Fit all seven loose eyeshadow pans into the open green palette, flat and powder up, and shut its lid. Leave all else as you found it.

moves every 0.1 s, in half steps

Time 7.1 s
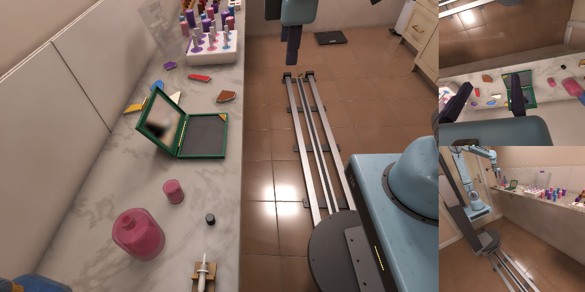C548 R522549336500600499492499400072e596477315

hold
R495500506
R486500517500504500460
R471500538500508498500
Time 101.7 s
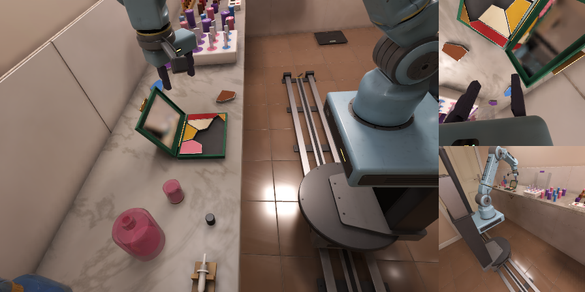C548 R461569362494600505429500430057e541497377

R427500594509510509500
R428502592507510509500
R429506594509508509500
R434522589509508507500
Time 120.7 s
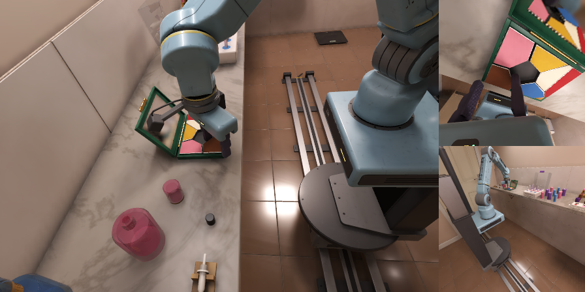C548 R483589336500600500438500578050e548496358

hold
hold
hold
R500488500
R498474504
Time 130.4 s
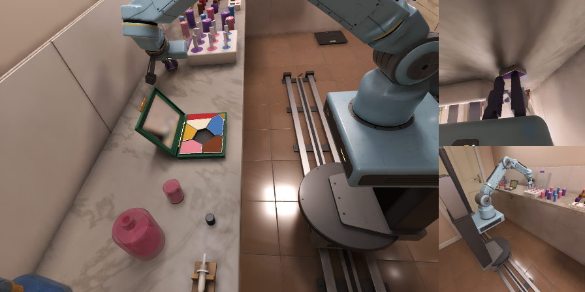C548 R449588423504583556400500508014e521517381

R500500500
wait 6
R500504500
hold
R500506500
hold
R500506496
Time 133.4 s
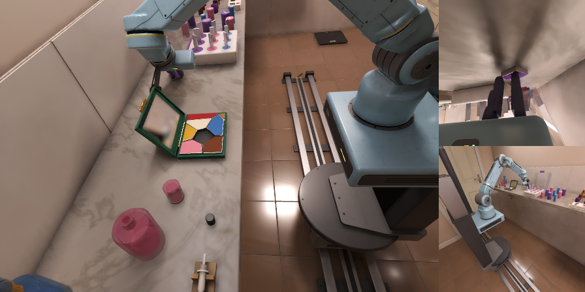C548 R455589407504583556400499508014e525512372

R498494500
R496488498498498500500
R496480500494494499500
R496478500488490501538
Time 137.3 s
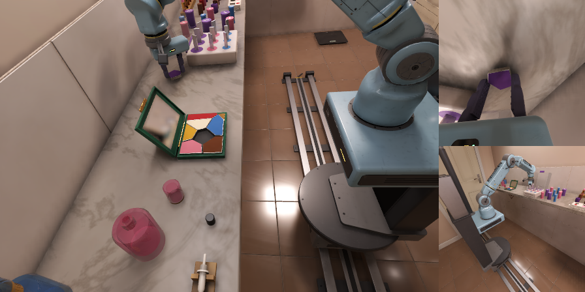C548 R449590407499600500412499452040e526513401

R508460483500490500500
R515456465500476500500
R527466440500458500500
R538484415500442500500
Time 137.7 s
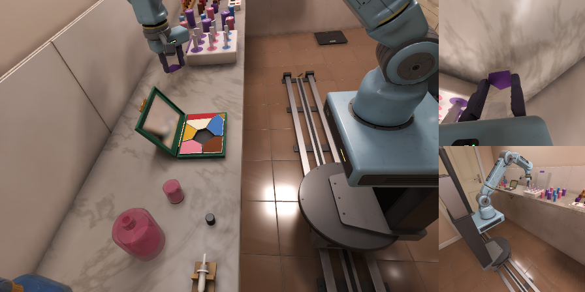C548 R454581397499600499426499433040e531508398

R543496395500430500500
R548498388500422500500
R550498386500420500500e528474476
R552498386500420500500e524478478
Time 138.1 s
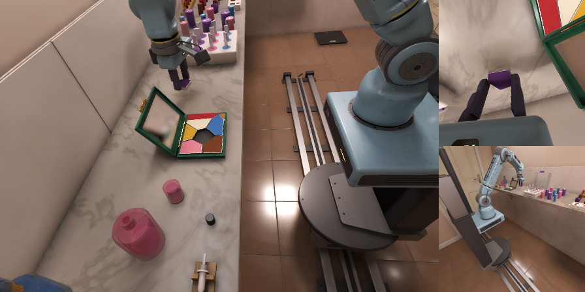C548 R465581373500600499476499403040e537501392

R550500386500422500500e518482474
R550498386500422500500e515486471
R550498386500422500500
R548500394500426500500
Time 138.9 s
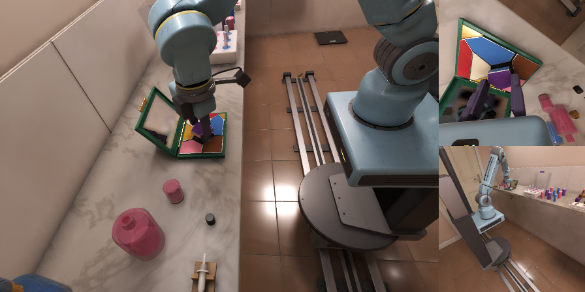C548 R482585336501600500562499422040e540498381

R503514494500496500500
hold
hold
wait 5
R500502500
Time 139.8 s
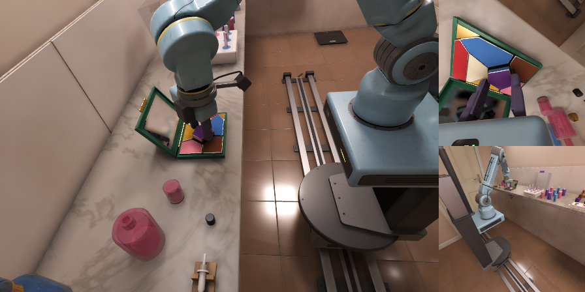C548 R482586335501600500563499422040e539499380

R498504502500498500500
R498508502
R500510500
R500510500
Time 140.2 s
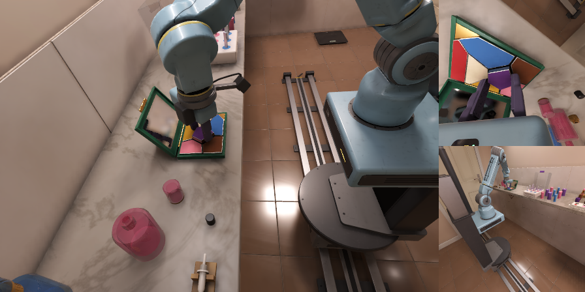C548 R482588335501600500563499423040e538499380

R500506500
hold
hold
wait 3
R500500500500500500510
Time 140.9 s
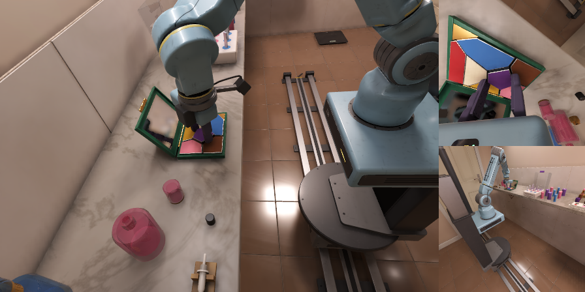C548 R482589335501600500563499423040e538500380

R500500500500500500504
hold
hold
hold
hold
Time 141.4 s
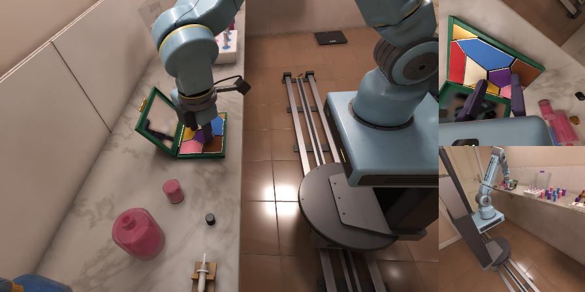C548 R482589335501600500563499423044e538500380

R500488498
R500474498
R498450500500502502500
R492432503500506500470
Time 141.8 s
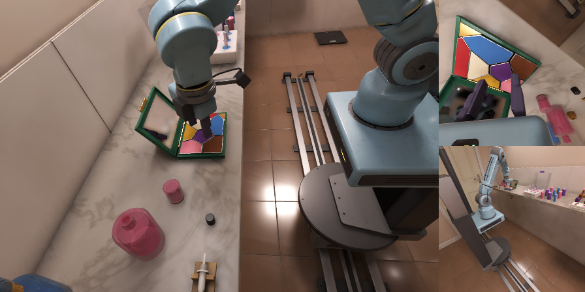C548 R482583335500600500563500422044e540498380

R473420506500516500500
R449420510500526500500
R424434515500540498500
R404450520500554498500
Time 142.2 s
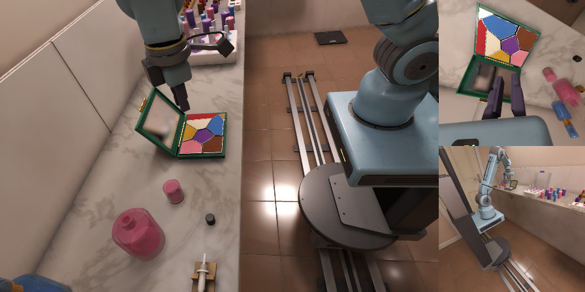C548 R472566337500600499547499412014e540498378

R396474521500558500500e434558480
R402494519500554500500e430568478
R414510518500548500500e434570476
R431520512502538500500e446564477
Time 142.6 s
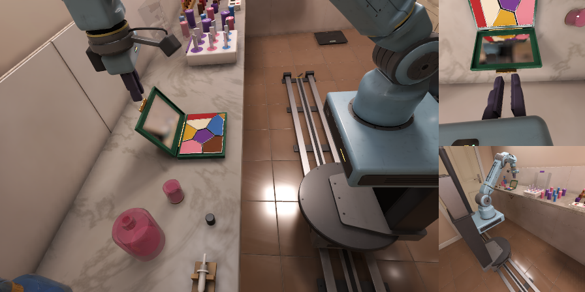C548 R451562341500600499508499400014e525512373

R455536508500526500500e463548489
R476556504500514500500
R492552503
R498536500
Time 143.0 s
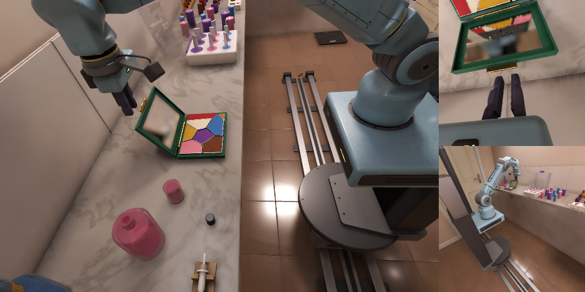C548 R444572342500600500496500400014e520520372

R512516499
R528502496
R542482498
R551472496
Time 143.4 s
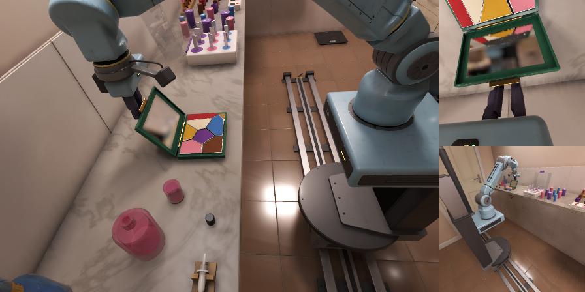C548 R450573342500600500495500400014e524514374

R560472497
R571476494
R577488495
R577500495
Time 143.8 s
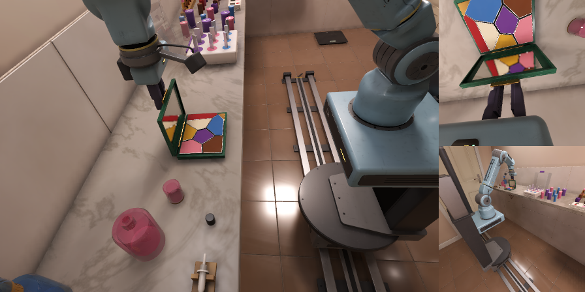C548 R464568341500600500495500400014e536502377

R573514496
R571526494
R561536495
R549542496
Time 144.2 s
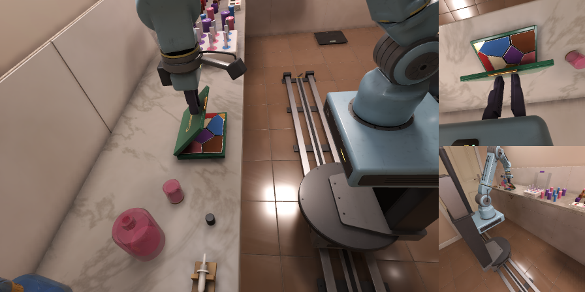C548 R478572340500600500495500400014e545494378

R536544497
R528542498e499500506
R520536500
R510528499
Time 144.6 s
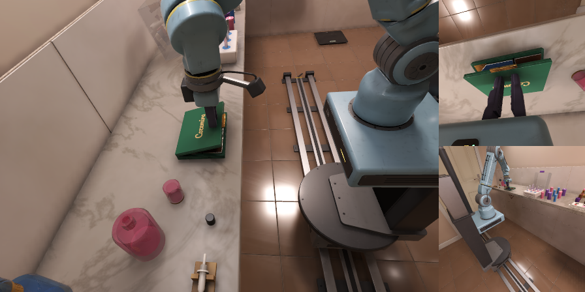C548 R486583340500600500495500400014e546494379

R506522497
R504518498
R502512500
R502510500
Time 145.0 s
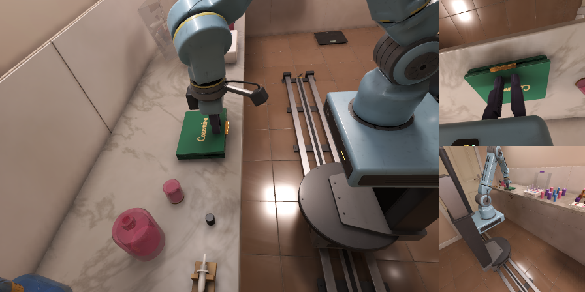C548 R487587340500600500495500400014e545495378

R502512500
R502514500
R502514500
R502514500
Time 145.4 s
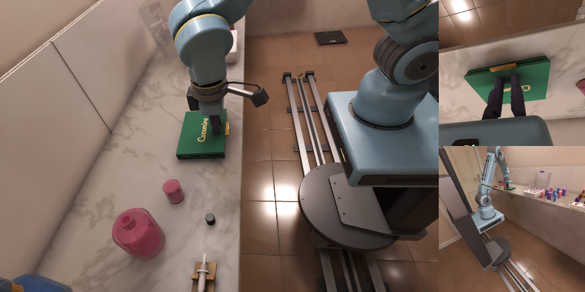C548 R487587340500600500495500400014e545495378

hold
hold
R500510500498500500500
R500512500
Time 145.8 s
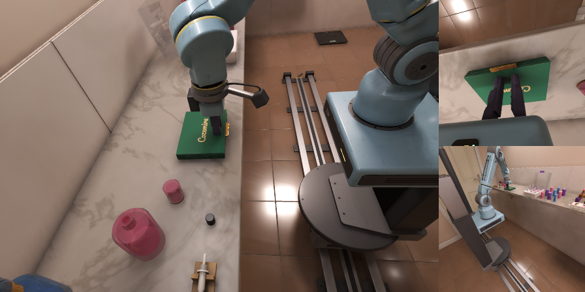C548 R487588340500600500495500400014e545495378

R500514500
R500516500
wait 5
R500502500
R502484500498500498540
R508450503498500500540
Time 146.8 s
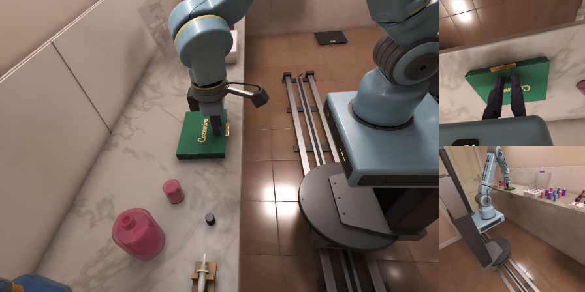C548 R487587340500600500495500400016e545494378

R516420505500500502540
R525408508500500500540
R531408511500500500533
R533422513
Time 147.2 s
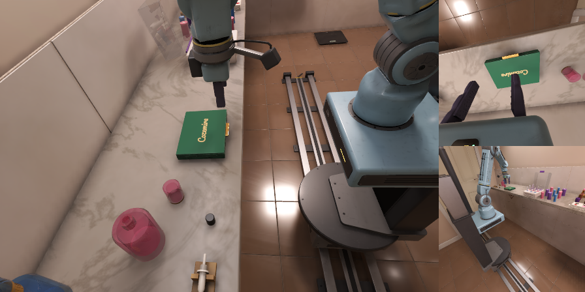C548 R492568342500600499495499400068e558487380

R531440509
R518470506
hold
hold
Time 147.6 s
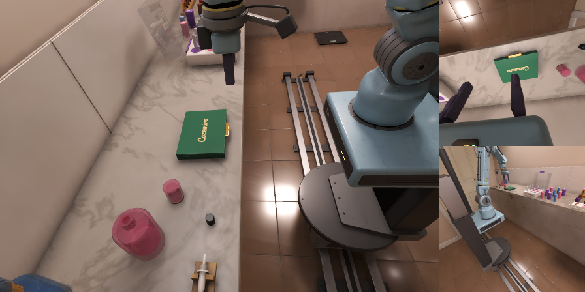C548 R497560343500600499495499400072e565484380

hold
hold
R500500500
hold
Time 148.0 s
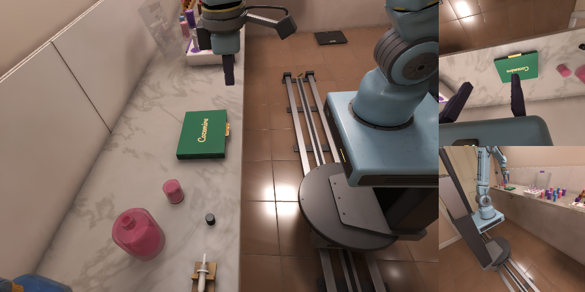C548 R497560343500600499495499400072e565484380

hold
hold
hold
hold
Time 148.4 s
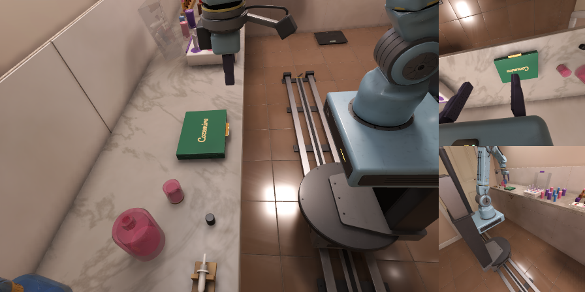C548 R497560343500600499495499400072e565484380

done
